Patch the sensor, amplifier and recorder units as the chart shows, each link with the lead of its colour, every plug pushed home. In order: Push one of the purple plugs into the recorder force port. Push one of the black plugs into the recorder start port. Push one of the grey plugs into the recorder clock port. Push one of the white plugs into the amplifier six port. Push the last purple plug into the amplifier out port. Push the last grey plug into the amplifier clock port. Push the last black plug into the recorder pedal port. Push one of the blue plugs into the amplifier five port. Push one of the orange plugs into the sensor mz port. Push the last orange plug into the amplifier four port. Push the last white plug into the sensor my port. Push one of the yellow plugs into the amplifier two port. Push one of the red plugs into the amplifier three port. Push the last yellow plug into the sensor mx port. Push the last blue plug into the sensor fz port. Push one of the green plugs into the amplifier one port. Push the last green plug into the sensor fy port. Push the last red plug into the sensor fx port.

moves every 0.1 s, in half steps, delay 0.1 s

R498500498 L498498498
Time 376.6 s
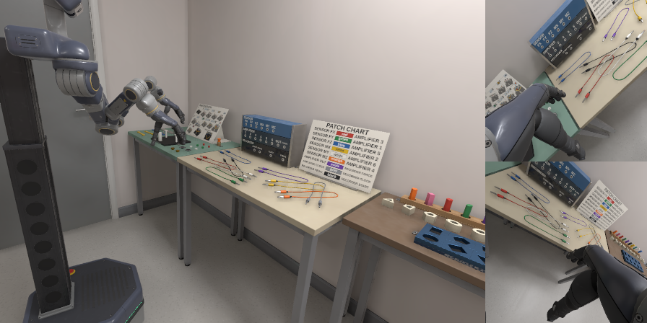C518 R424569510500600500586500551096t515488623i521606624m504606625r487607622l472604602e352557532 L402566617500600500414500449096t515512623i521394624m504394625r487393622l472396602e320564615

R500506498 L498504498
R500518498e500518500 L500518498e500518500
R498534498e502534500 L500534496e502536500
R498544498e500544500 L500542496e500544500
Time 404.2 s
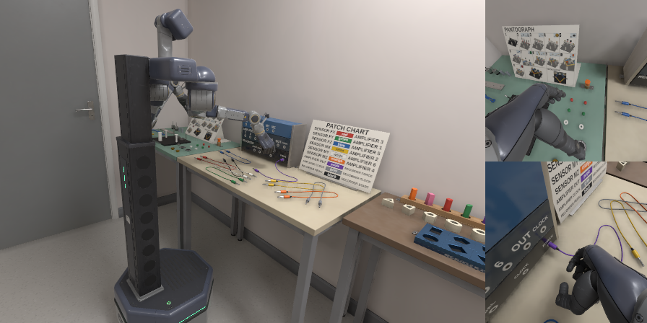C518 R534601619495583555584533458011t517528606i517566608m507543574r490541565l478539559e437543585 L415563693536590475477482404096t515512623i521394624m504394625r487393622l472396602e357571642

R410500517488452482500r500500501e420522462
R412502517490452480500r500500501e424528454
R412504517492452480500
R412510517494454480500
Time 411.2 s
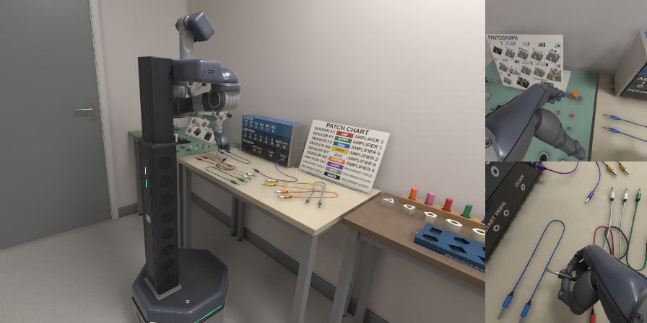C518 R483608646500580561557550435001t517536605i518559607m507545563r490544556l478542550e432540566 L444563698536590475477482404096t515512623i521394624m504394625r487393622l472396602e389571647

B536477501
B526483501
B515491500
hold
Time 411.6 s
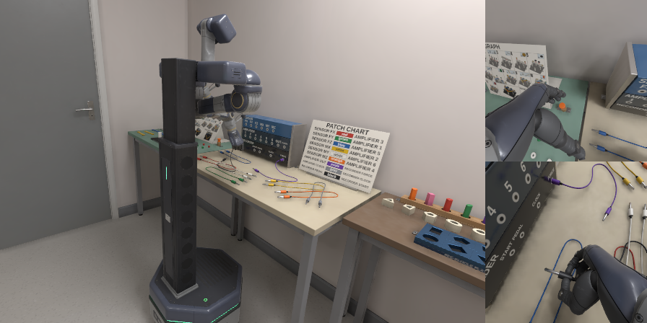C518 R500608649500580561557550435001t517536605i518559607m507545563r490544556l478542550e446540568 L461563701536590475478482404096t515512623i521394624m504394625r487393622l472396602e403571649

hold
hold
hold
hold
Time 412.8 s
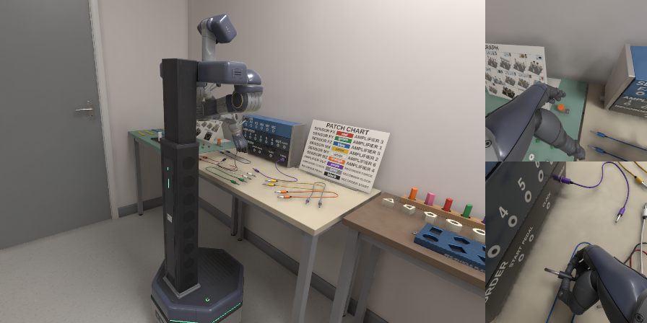C518 R508615657500579561558550435001t517536605i518559607m507545563r490544556l478542550e457545578 L461563701536590475478482404096t515512623i521394624m504394625r487393622l472396602e403571650

R534510526t502512494i502489494
R518502512r500500499
Rt501509496i502491496l501500500
R500498498
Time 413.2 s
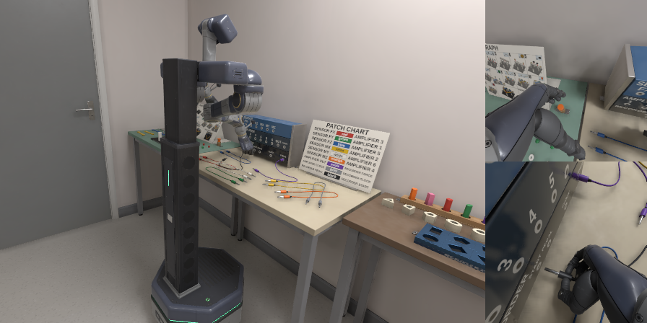C518 R514618663500579561558550435001t518536606i518559607m507545563r490544556l478542551e462546582 L461563701536590475478483404096t515512623i521394624m504394625r487393622l472396602e403571650

hold
Rt501509495
hold
R504498498
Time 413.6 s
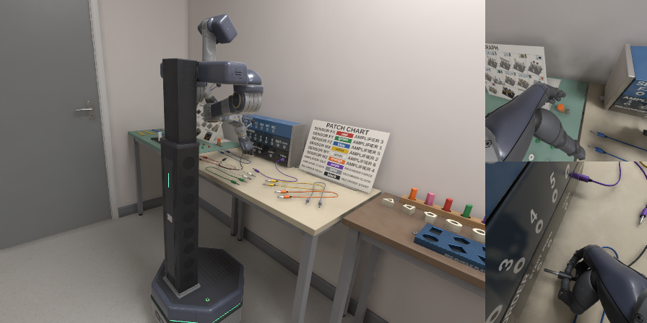C518 R514618663500579561558550435001t517536606i519559607m507545563r490544555l478542551e462546582 L461563701536590475478482404096t515512623i521394624m504394625r487393622l472396602e403571650

R508496500
R510496500
R508498502
R506498504
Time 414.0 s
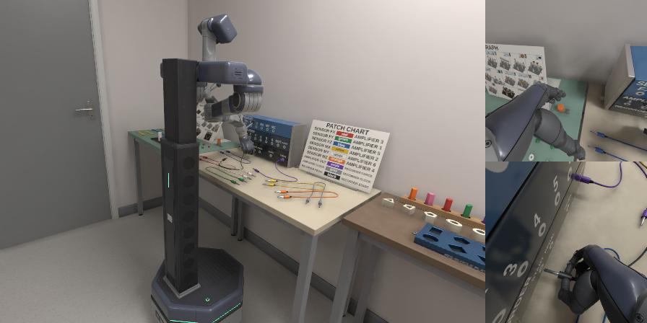C518 R516617663500579561558550435001t517536606i519559607m507545563r490544555l478542551e464545583 L461563701536590475478482404096t515512623i521394624m504394625r487393622l472396602e403571650

R504498504500502500500
R504498504500506500500
R504498504500510500500
R504498504500508500500
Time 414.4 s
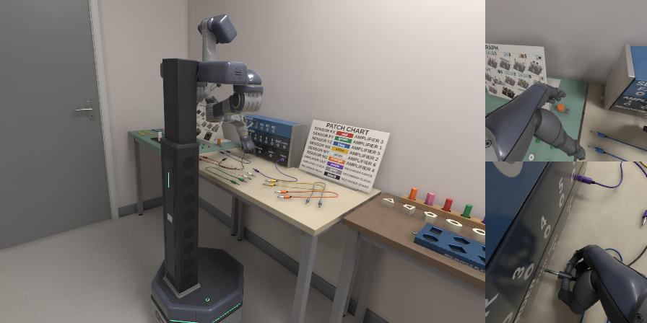C518 R517617665502579561556550433001t517536606i519559607m507545563r490544555l478542551e466546584 L461563701536590475478482404096t515512623i521394624m504394625r487393622l472396602e403571650

R504498504500506500500
R506496504502504498500
R506498502
R506498502504502496500
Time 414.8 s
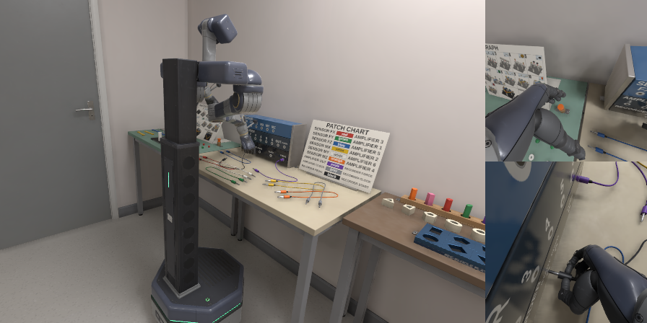C518 R518617666505579561553550431001t517536606i519559607m507545563r490544555l478542551e468546585 L461563701536590475478482404096t515512623i521394624m504394625r487393622l472396602e403571650

R508498504504502496500t503511494i501490494
R506498504504502498500t503513493i501488493
R506498502502502498500t503515492i502486492
Rt504517490i504484491
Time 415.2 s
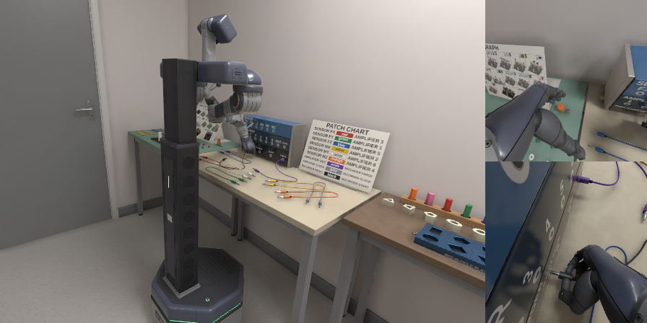C518 R519617667508577563553550432001t517536606i518559607m507545563r490544555l478542551e468547585 L460563701536590475478483404096t515512623i521394624m504394625r487393622l472396602e403571650

Rt504519488i504483489
Rt504520487i503481487
hold
hold
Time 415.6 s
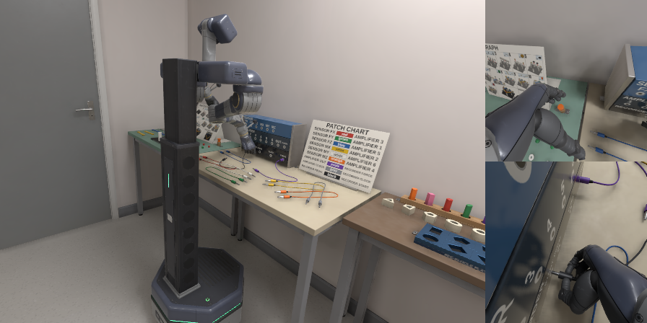C518 R519617667508577563553550431001t517536606i518559607m507545563r490544555l478542551e468547585 L461563701536590475478482404096t515512623i521394624m504394625r487393622l472396602e403571650

R504496500
R508494502502502498500
R510494504504504496500
R510496504506504494500t503521486
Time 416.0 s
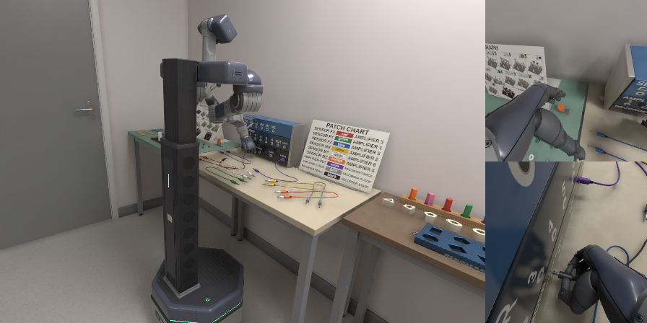C518 R520617668510577563553550431001t517536606i518559607m507545563r490544555l478542551e468547585 L461563701536590475478483404096t515512623i521394624m504394625r487393622l472396602e403571650

R514496506
R516496508504502496500
R518494512
R520494514
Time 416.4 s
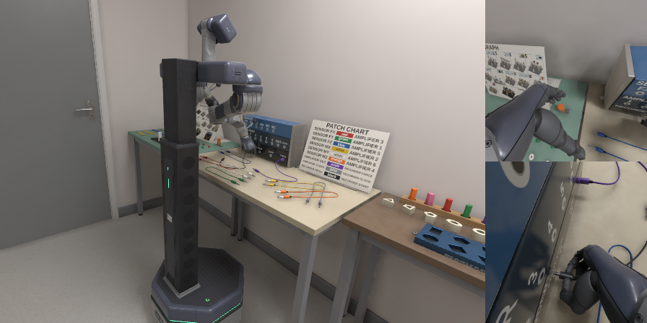C518 R521617669513575565553550431000t515537605i518560607m507545563r490544555l478542551e470548585 L460563701536590475478483404096t515512623i521394624m504394625r487393622l472396602e403571650

R524494516
R522496514e522490516
hold
R514494508
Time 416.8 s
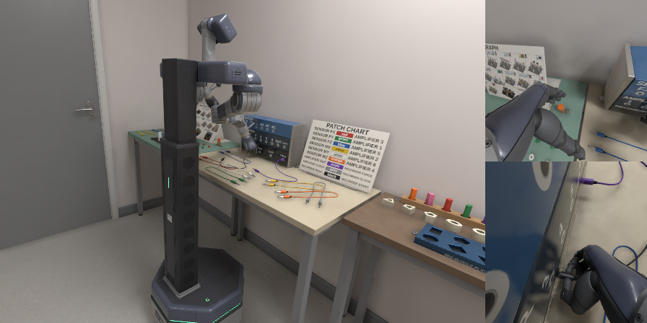C518 R522617670513575565553550431000t514537605i518560607m507545563r490544555l478542551e472547587 L460563701536590475478483404096t515512623i521394624m504394625r487393622l472396602e403571650

hold
hold
hold
hold
hold
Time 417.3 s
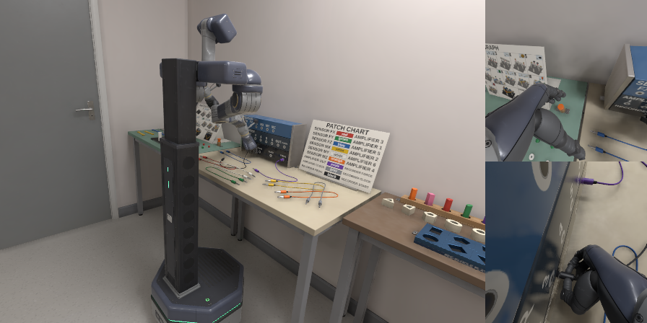C518 R522617670513575565553550431000t514537605i518560607m507545563r490544555l478542551e472547587 L460563701536590475478483404096t515512623i521394624m504394625r487393622l472396602e403571650

hold
hold
hold
hold
hold
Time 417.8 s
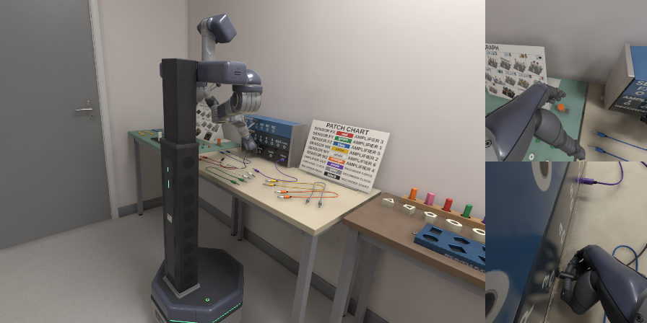C518 R522617670513575565553550431000t514537605i518560607m507545563r490544555l478542551e472547587 L460563701536590475478483404096t515512623i521394624m504394625r487393622l472396602e403571650

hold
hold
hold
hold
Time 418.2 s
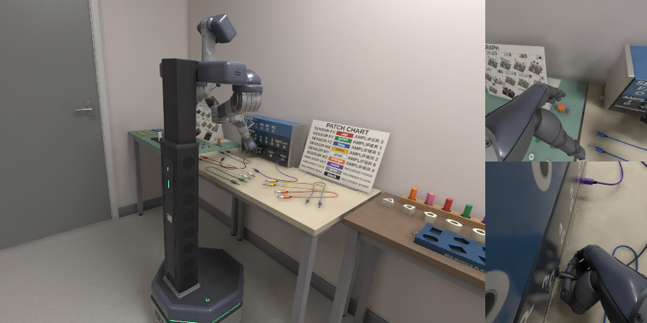C518 R522617670513575565553550431000t514537605i518560607m507545563r490544555l478542551e472547587 L460563701536590475478483404096t515512623i521394624m504394625r487393622l472396602e403571650

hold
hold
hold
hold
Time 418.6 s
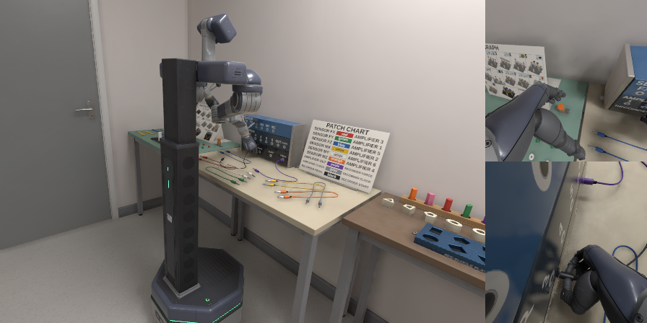C518 R522617670513575565553550431000t514537605i518560607m507545563r490544555l478542551e472547587 L460563701536590475478483404096t515512623i521394624m504394625r487393622l472396602e403571650

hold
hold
R510496502t505517490i504482489m500500501r500499501
R506496498t504507497i502491495m500499505r500499502l501498502
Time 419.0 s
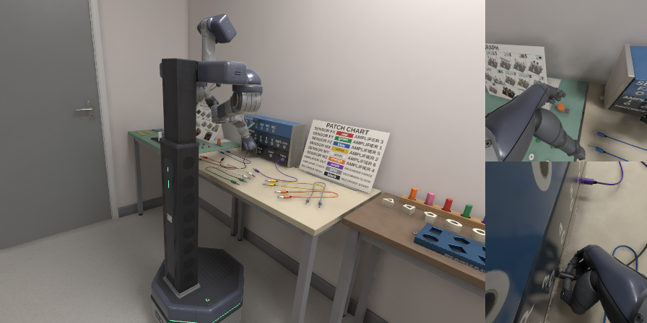C518 R522617670513575565553550431000t515537605i518560608m507545563r490543556l478542551e472547587 L460563701536590475478483404096t515512623i521394624m504394625r487393622l472396602e403571650

R504494498t503496501i500502499m500501507r500496506l501499505
R502490496t503491503i499506500m500499509r500498509l501498505
R492468490t502490503i499507501m500499507
R478448476498498500500t501493501i499505501r500500504l500500502
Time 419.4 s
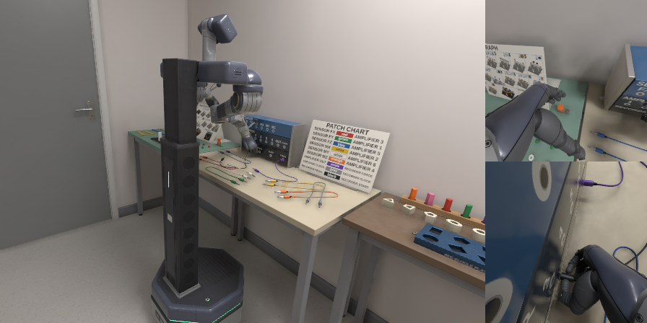C518 R522614670513575565553550432010t517530607i518565607m507544573r490540564l479540556e469546586 L461563701536590475478482404096t515512623i521394624m504394625r487393622l472396602e403571650

R474438450498488500500t500498499i500501500r500500502l500500502
R476444426498474498500t500501499e418472448
R491460410496460496500l500500502e424474442
R511480400494450494500l500500501e442482448
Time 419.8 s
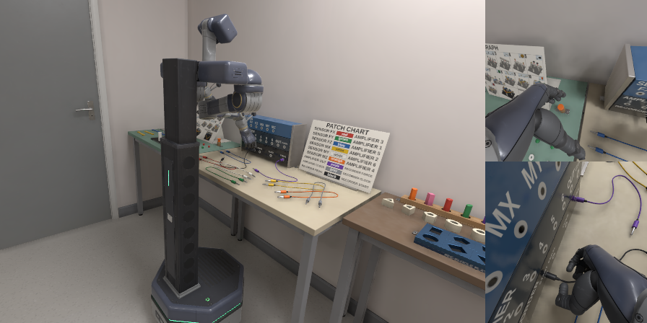C518 R517603655502576565566548442012t518528607i518566608m507544574r490540566l479540558e452540575 L460563701536590475478482404096t515512623i521394624m504394625r487393622l472396602e403571649

R523490400494446494500l500499501e456484456
R525494402494444492500e470484468
R525496404494444492500e482492478
R525498406494444492500
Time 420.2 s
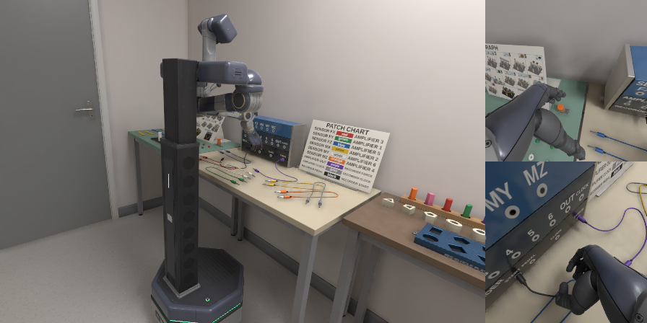C518 R522601634479579558586543473011t518529607i518566608m507544574r490540566l479539559e445537567 L461563701536590475478482404096t515512623i521394624m504394625r487393622l472396602e403571650

R527498406496444492500
R527498408498444492500
R527498412498444490500
R529498414500442490500
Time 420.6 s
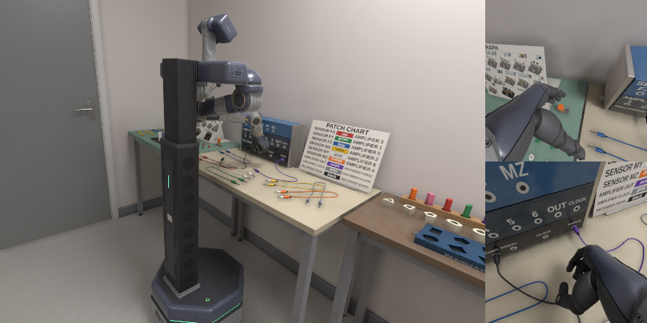C518 R527601613463582543593536510011t518528607i518566608m507544574r490540566l479539559e447547566 L461563701536590475478482404096t515512623i521394624m504394625r487393622l472396602e403571650

R529498412502442492500
R529498414502444492500
R529498416502444492500
R531498416502444494500
